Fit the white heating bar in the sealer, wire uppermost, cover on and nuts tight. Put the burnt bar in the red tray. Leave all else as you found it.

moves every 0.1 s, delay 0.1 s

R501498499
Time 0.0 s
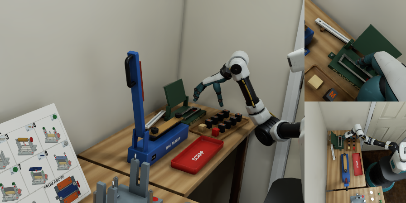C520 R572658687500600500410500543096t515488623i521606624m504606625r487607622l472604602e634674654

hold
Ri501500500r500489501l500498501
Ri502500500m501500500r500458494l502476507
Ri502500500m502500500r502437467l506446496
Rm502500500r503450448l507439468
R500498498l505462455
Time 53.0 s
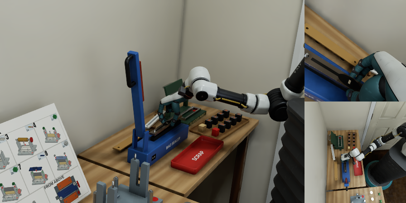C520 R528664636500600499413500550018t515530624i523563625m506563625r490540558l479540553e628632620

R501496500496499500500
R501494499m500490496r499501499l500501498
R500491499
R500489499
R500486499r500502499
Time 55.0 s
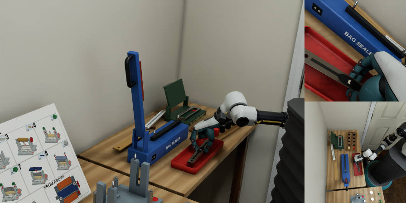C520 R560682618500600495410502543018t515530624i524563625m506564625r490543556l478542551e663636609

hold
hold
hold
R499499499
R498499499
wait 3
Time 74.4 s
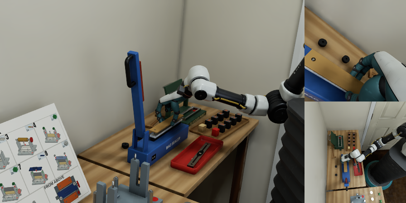C520 R526662633500600500413500550028t515525624i523569625m506569625r490543556l479538553e626633616

R501507499
R500506499
R500503499
hold
hold
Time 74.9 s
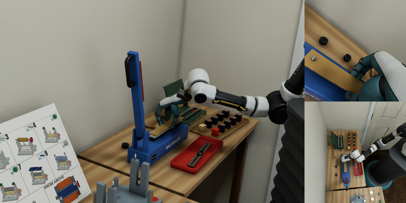C520 R526665633500600500413500550028t515525624i523569625m506569625r490543556l479538553e626633615

R501499499t501516496i499492498m500492498l500500501
Rt500505499i500497499m500497499
Rt500499500i500501500m500501500l501500500
Rt500497500i500503500m500503500l500500499
Rt500496500i500505500m500505500
R500497499t500488500i500512500m500511500r500498503l500500503
R500488499t500490500i500509500m500509500r500499503
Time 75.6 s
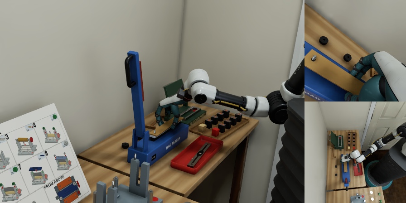C520 R527665633500600500413500550037t515521624i523573625m507573625r490543556l478538553e627633615

R497478498500499500500t500494500i500505500r500498506
R483474493500494500500r500499504l500501503
R466477487500489500500
R449486481500484500500r500500502l500501503
R439494477500481500500r500500502
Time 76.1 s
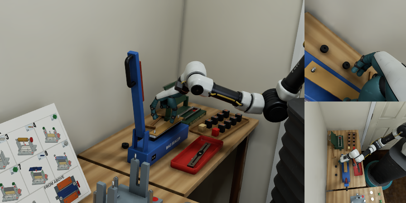C520 R518656631500600500409500542053t515513624i523581625m507581625r490541562l478539558e614630613

R435498476500479500500r500500502
R437502477500478500500r500500502
R453517482500479501500
R473536489500482501500
R490553496500488501500
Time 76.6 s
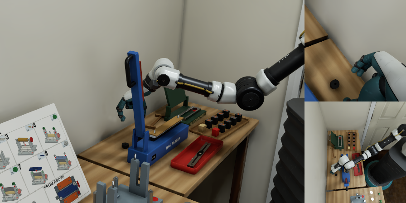C520 R490660622501600500400501509053t515513624i523581625m507581625r490541565l478539560e591616605

R497556498500494501500
R502540499
R503517499
hold
hold
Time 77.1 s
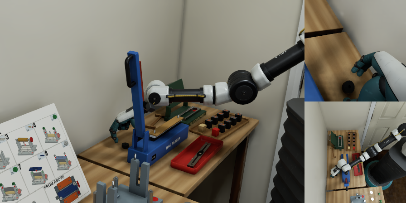C520 R488678622500600500400500500053t515513624i523581625m507581625r490541565l478539560e588613603

hold
hold
R501507500t500506500i500494500m500494500
R502514501t500512500i500488500m500488500
R502513501500499500500t500512500i500488500m500488500
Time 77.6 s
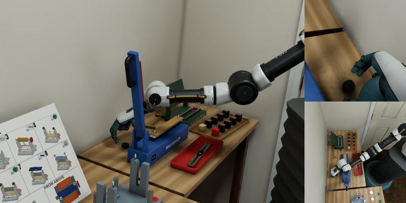C520 R488680622500600500400500501047t515516624i523577625m507578625r490541565l478539560e587612603

R502507500t500510500i500488500m500488500
Rt500508500i500495500m500495500
R502499499t500503500i500496500m500495500
R501496499t500499500i500499500m500499500
R502494499t501505499i500496499m499496499l501500499
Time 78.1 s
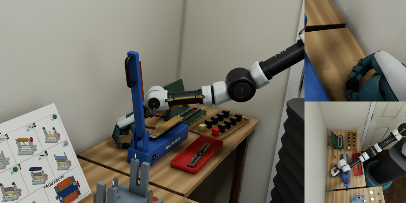C520 R488684622500600500400500500023t515527625i524565626m507565625r490541565l478539560e585610603

R501489499t502513496i499493498m499495497r500500497l501500497
R502482500t502517495i499492498m499493497
R501467500t501515496r500500497l501500497
R502454500t501515496i499490497m500492498r500500497l501500497
R502444499500496500500
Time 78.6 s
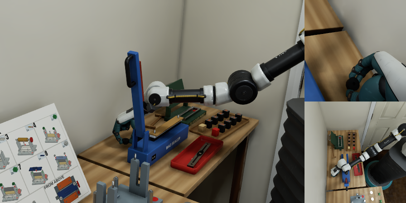C520 R488675622500600500400500500019t515529624i524564625m506563625r490541562l479539556e589614605

R506445498500491500500r500500497l500500498
R520458493500487500500m500493497r500500497l500500498
R536475488500485500500
R551490484499485499500r499501498l500501498
R554496483499485499500
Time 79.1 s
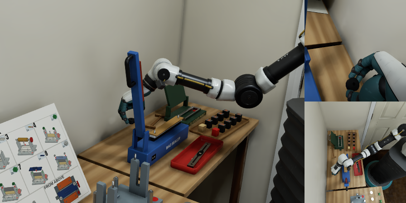C520 R497656619499600501402500483019t515529624i524563625m506562625r491540558l479539553e600622611

R549502485500487499500
R538504487500489500500r500501499l500501499
R522504492
hold
Rm500494498r500501499l500501499
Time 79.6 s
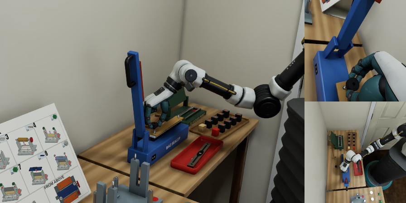C520 R515657613499600500406500466019t515529624i524563625m506562625r490542556l478541551e614628615

hold
R501499499
R501500499500499500500
R500501499
R500502500
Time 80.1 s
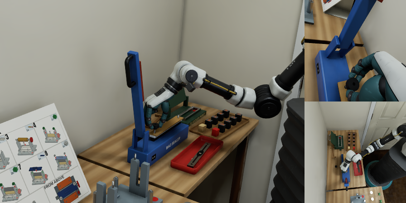C520 R515658613500600500406500466019t515529624i524563625m507563625r490543556l478542551e613628615

R500501499t502514496i498492498
R501501499
R501501499
R501502499
R501502499t501513496
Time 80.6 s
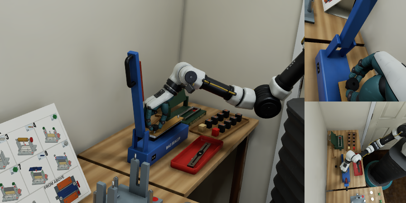C520 R514659613500600500406500466019t515529624i524564625m507563625r490543556l478542551e613628615

R501501499
hold
hold
Rt501515496i499491497
hold
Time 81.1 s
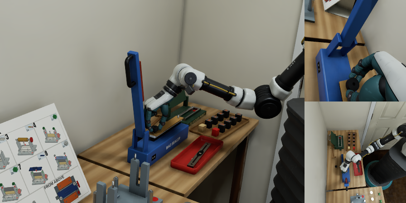C520 R514660613500600500406500466019t515528624i524563625m507562625r490543556l478542551e614629615

Rt501516495
R501500499
R501501499500501500500
R501501499500503500500
R501500499500508500500
